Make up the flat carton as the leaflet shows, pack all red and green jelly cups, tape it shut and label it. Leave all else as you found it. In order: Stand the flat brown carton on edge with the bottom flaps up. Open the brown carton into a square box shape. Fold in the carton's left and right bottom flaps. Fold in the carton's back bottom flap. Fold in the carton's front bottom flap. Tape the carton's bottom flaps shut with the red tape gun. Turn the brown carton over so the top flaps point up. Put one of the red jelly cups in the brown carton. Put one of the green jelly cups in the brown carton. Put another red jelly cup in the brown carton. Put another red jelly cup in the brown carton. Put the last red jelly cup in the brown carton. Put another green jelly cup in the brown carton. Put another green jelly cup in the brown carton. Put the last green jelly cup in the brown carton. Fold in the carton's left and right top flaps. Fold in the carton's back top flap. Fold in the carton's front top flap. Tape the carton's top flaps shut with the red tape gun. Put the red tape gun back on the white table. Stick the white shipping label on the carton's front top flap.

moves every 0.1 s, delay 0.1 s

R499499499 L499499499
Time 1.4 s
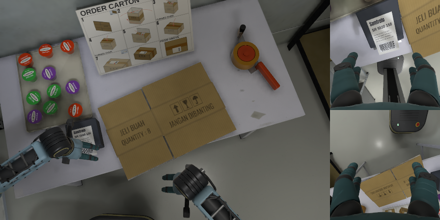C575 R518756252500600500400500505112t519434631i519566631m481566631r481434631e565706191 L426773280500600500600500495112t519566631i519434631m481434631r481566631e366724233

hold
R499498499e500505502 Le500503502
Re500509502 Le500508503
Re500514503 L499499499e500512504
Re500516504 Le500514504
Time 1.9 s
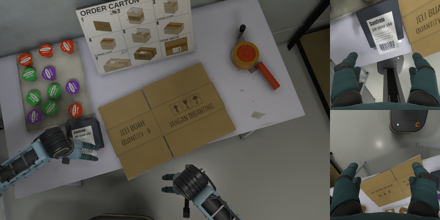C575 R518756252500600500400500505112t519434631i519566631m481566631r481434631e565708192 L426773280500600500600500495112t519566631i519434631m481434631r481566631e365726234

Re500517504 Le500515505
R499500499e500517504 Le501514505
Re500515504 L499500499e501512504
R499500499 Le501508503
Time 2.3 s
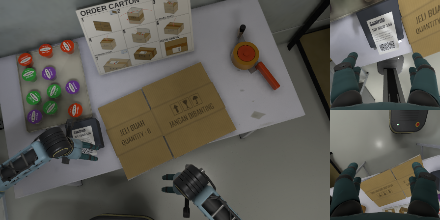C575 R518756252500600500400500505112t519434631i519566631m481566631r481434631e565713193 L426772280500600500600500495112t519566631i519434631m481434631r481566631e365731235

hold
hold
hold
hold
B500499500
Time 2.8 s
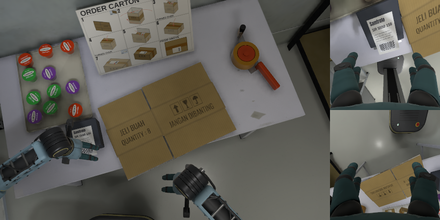C575 R518756252500600500400500505112t519434631i519566631m481566631r481434631e565714193 L426772280500600500600500495112t519566631i519434631m481434631r481566631e365732235

B503495503
B507488506
B511480510
B515472514
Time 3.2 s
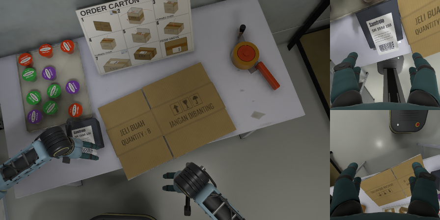C575 R521756255500600500400500503112t519434631i519566631m481566631r481434631e569715197 L428773282500600500600500496112t519566631i519434631m481434631r481566631e369732236

B519465518
B523458522
B527452525
B530447527
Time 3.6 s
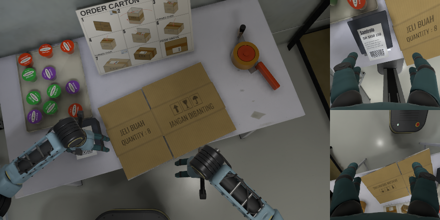C575 R532756269500600500400500497112t519434631i519566631m481566631r481434631e583715213 L438772289500600500600500503112t519566631i519434631m481434631r481566631e381732240

B532444529
B534441531
B535438532
B536436533
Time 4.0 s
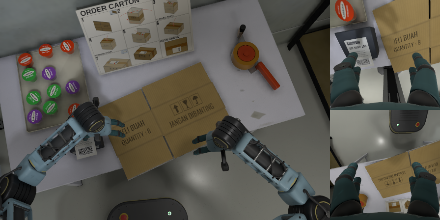C575 R548756289500600500401500489112t519434631i519566631m481566631r481434631e603715239 L452773302500600500599500511112t519566631i519434631m481434631r481566631e399732248

B536436533
B536436533
B535438532
B534440531
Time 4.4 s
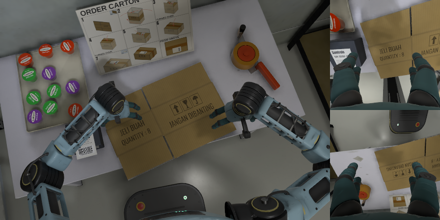C575 R562757313500600500402500479112t519434631i519566631m481566631r481434631e622715268 L466773316500600500598500521112t519566631i519434631m481434631r481566631e418732257

B532444529
B530448527
B526454524
B523459521
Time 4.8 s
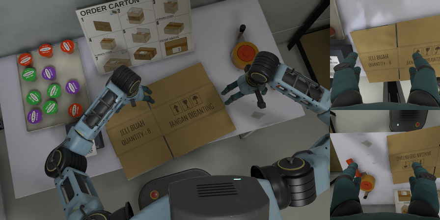C575 R572757334500600500404500471112t519434631i519566631m481566631r481434631e635715293 L476773329500600500596500528112t519566631i519434631m481434631r481566631e433732267

B519466517
B515473514
B510480510
B506488506
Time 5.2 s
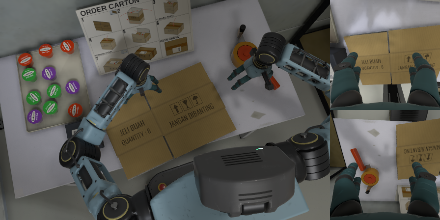C575 R577757346500600499406500467112t519434631i519566631m481566631r481434631e642715308 L481773337500600500595500533112t519566631i519434631m481434631r481566631e441732272

hold
hold
hold
hold
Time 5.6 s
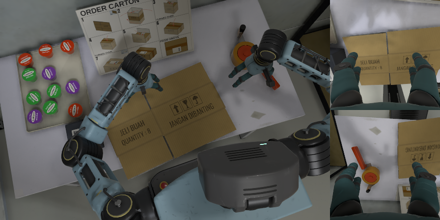C575 R577756346500600500406500467112t519434631i519566631m481566631r481434631e643715309 L481772337500600500594500533112t519566631i519434631m481434631r481566631e441732273

hold
hold
hold
hold
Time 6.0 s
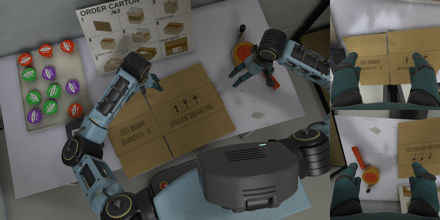C575 R577757346500600500406500467112t519434631i519566631m481566631r481434631e643714309 L481773337500600500594500533112t519566631i519434631m481434631r481566631e442732273

R492507497499499503500t500502500i500498500m500498500r500502500 L496501492504517497500t500498500i500502500m500502500r500498500
R485516495497499507500t500512500i500488500m500488500r500512500 L494503485507534494500t500488500i500512500m500512500r500488500
R479523494496498510500 L491505479510546492500t500488500r500488500
R477524494496498511500t500511500i500489500m500489500r500511500 L491505478511550492500t500489500i500511500m500511500r500489500
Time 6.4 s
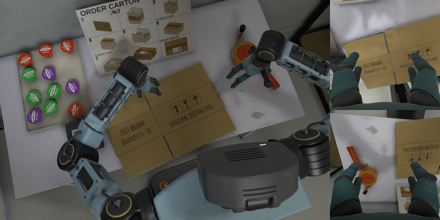C575 R572762345492600496406491466095t519445631i519556632m481556632r481444632e642717308 L480774333508599507600493495095t519555631i519444631m481444631r481556631e436732267

R477524494496498511500t500511499i500490499m500490499r500510499 L491505478511550492500t500489500i500511500m500511500r500489500
R478524494496498511500t500511500i500489500m500489500r500511500 L491505479511551492500t500489500i500511500m500511500r500489500
R478524494496498511500t500511500i500489500m500489500r500511500 L491506479513550493500t500489500i500511500m500511500r500489500
R478524495496498511500t500512500i500488500m500488500r500512500 L491506479516549494500t500489500i500511500m500511500r500489500e477488465
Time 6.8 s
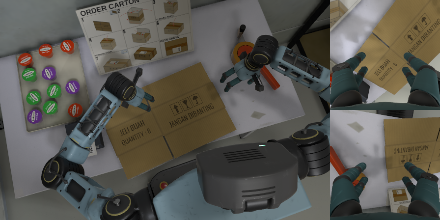C575 R565769343481598491409479464074t519456631i519546631m481546631r481454631e640722307 L477775327520597511583489445074t519544631i519454631m481454631r481546631e427730255

R478524494496498511500t500512500i500489500m500489500r500511500 L491505479519548496500t500489500i500511500m500511500r500489500
R479524494496498511500t500512500i500489500m500489500r500511500 L491505479521548497500t500489500i500511500m500511500r500489500
R479524494497498511500t500512500i500488500m500488500r500512500 L492505479522547497500t500490500i500511500m500511500r500489500
R480524495497499511500t500512500i500488500m500488500r500512500 L492506479523547497500t500495500i500505500m500505500r500495500
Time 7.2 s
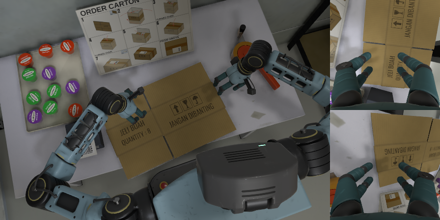C575 R556779341468593485414464463044t519472631i519532632m481532632r481468632e638727306 L474777319535592520532508406047t519530631i519467632m481467632r481533632e420726242

R480524495497499510500t500512500i500488500m500488500r500512500 L492506479524547498500t500497500i500505500m500505500r500495500
R481523495496499510500t500511500i500487500m500487500r500513500 L491506479525546499500t500496499i500505499m500505499r500495499
R485522496497499508500t500506500i500488500m500488500r500512500 L491505479528544501500t500491498i500513497m500513497r500487497
R489521497498499506500t500504500i500494500m500494500r500506500 L492505479530542501500t500497499i500505499m500505499r500495499
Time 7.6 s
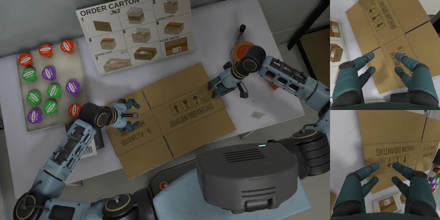C575 R550786340459589481419454464021t519483631i519520632m481520632r481480632e634732305 L472779313547585524487533407037t519526631i519473631m481473631r481527631e416720231

R493520497499499504500t500503499i500496499m500496499r500504499 L492505479533541502500t500502500i500499500m500499500r500501500
R495519498t500509497i500489496m500489496r500511496 L492506479533541502500t500505501
R497518498500500502500t500501500i500498500m500498500r500502500 L492509481531538502500
R498517499 L493512484528534502500
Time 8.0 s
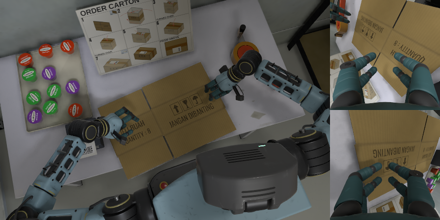C575 R548793340455587479421451464006t519489630i519512630m481512630r481488630e632735304 L469781306558576530448562441039t519528631i519473631m481473631r481527631e414714222

R499517499 L495519488521525502500
R500517499 L497525491514517502500
R500516499t500499500i500501500m500501500r500499500 L499530495508509501500
R501515499 L500531497
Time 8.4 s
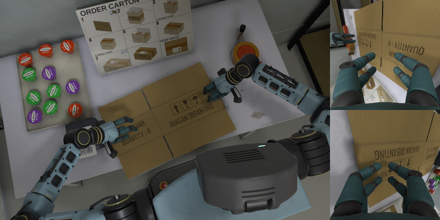C575 R548799340455587479421450464013t519485631i519515631m481515631r481485631e631737303 L468789303564571530436571469040t519528631i519472631m481472631r481528631e416716220

R501511499 L501525498
L501515499
R500502500 L501506499
hold
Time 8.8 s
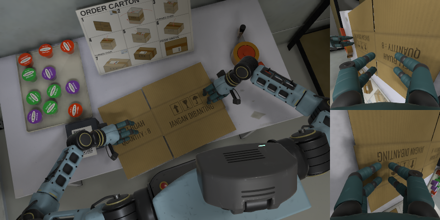C575 R548802339455587479421450464014t519485631i519515631m481515631r481485631e630738302 L468795303565570530436571471040t519528631i519472631m481472631r481528631e417721221

L500500499
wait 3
R501499499
L501499499
hold
R501499499
hold
hold
R500501499
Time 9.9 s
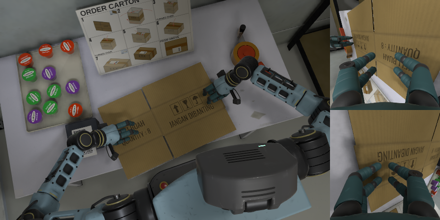C575 R548802339455587480421450464014t519485631i519515631m481515631r481485631e630738302 L468795303564570530436571470040t519528631i519472631m481472631r481528631e417720221

R500503498
R501505498
R501506498
R501507498
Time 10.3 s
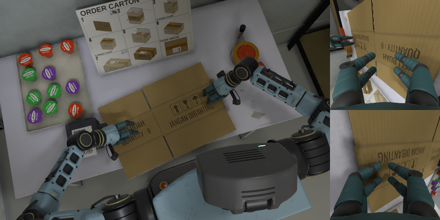C575 R548803339455587480421450464014t519485631i519515631m481515631r481485631e630739302 L468795303564570530436571470040t519528631i519472631m481472631r481528631e417720221

R501507499
R501507499
R501507499
R500507499
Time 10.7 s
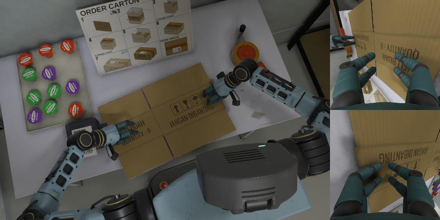C575 R548806339455587479421450464013t519485631i519515631m481515631r481485631e629739302 L468795303564570530436571470040t519528631i519472631m481472631r481528631e417720221

R500507499
R500499499r500498501
Rt500497501
Rt500496502r500496502
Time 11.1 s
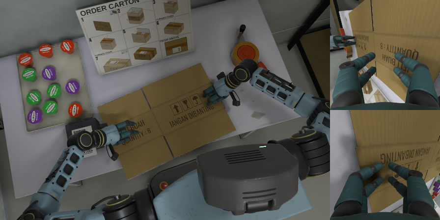C575 R548806339455587480421451464012t519486630i519515631m481515631r481487631e629740302 L468796303564571530436571470040t519528631i519472631m481472631r481528631e417721221

Rr500496501
Rt500497501
hold
R505500501
R513501505
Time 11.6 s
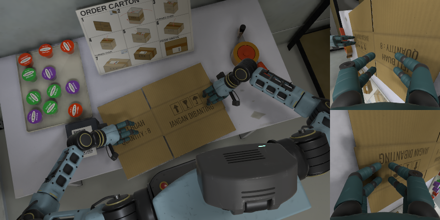C575 R548806339455587479421450464014t519485631i519515631m481515631r481485631e629739302 L468795303564570530436571470040t519528631i519472631m481472631r481528631e417721221

R521501508
R525501510
R526501511
R526501511
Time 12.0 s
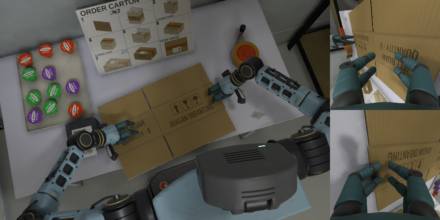C575 R555806342455587479421450464014t519485631i519515631m481515631r481484631e632737301 L468795303564570530436571470040t519528631i519472631m481472631r481528631e417721221

R526501511
R526500511t500500501r500500501
R525498510t500501500r500501500
R522496509t500502499
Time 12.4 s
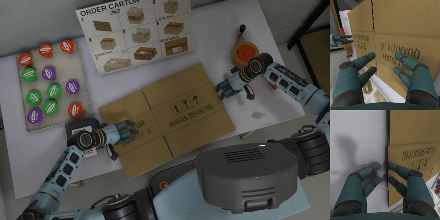C575 R564806346455587479421450464015t519483632i519515631m481515631r481483632e635734301 L468795303564570530436571470040t519528631i519472631m481472631r481528631e417720221

R520493508
R517489507
R520489509 L500504499
R526494511 L500510499
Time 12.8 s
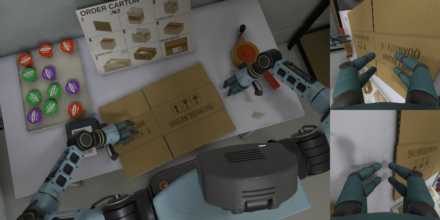C575 R572803350455587480421450464014t519485631i519515631m481515631r481484631e638731301 L468796303564570530436571470040t519528631i519472631m481472631r481528631e417721221

R529501512 L500516499500501500500
R527506511500500501500 L501518500
R519507508 L500515500
R512506505 L500511500
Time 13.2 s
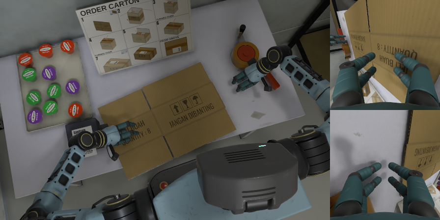C575 R580804353454586479422449464014t519485631i519515631m481515631r481484631e639730301 L468801303565570529436571471040t519528631i519472631m481472631r481528631e419725222

R506503502 L500506499
hold
hold
hold
L497494492499500502500
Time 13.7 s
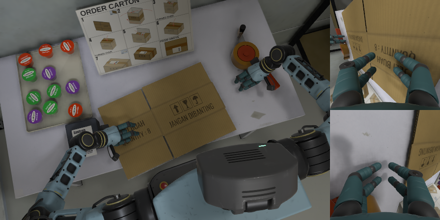C575 R581805354454586479422449464014t519485631i519515631m481515631r481484631e638730301 L468803303565571529436571471039t519527631i519472631m481472631r481528631e419725222

L494489484498500505500
L491490469496500510500
L492496456494500514500
L492502447492500516500
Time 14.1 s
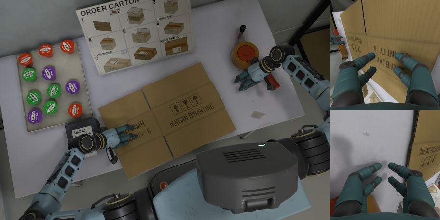C575 R581805354454586479421450464014t519485631i519515631m481515631r481484631e638730301 L466800297559576527431565469040t519528631i519472631m481472631r481528631e416716218

L492504448492500517500
L487506457493501515500
L483508469494501512500
L485512481496501508500
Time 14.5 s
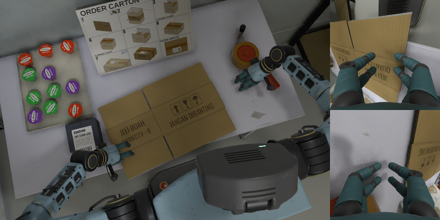C575 R581805354454586479421450464014t519485631i519515631m481515631r481484631e638731301 L462802280543588520420548464040t519528631i519472631m481472631r481528631e414706214

L491515491
L499514498499500502500
L506510503
L511505509500501498500
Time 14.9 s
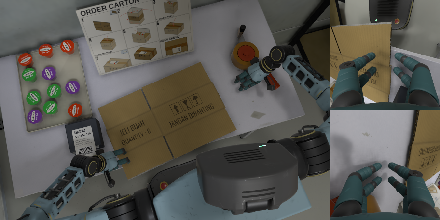C575 R581805354454586479421450464014t519485631i519515631m481515631r481484631e638730301 L459807277539591517417542463039t519527631i519472631m481472631r481528631e414708214

L516503516501502496500
L518502522502503494500r500502501
L520502525503503493500t500503501
L520502526503503493500
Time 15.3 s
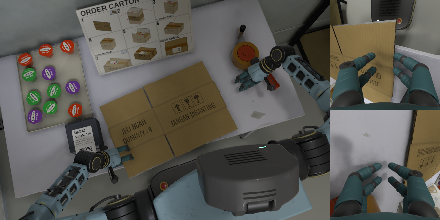C575 R581805354454586480421450464014t519485631i519515631m481515631r481484631e638731301 L463807282542589517418545465038t519526630i519472631m481472631r481527630e416714216

L520502527504503493500t500504501r500503502
L520502526504503493500
L520502527504504493500t500505501r500504502
L521502526503504492500
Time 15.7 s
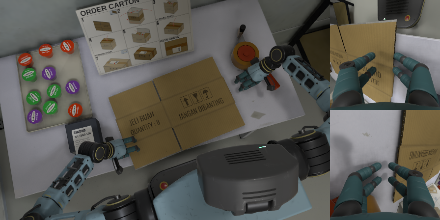C575 R581805354454586480421450464014t519485631i519515631m481515631r481484631e638731301 L470806291549585518420552469038t519526630i519472631m481472631r481526630e418722220

L519502525503504493500r500505502
L509500519503503493500t500506502r500506502
L498498513502501495500
L489497510502500495500
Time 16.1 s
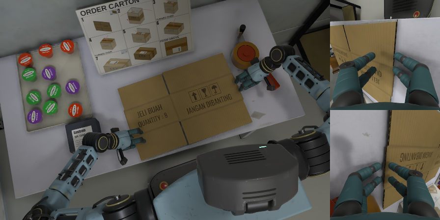C575 R581805354454586480421450464014t519485631i519515631m481515631r481484631e638731301 L474806298555581518423558474039t519527631i519472631m481472631r481527631e420727224

L485496513502500495500r500506501
L483496522503500493500t499504500
L483496531503500492500
L483496537504500492500r500502500
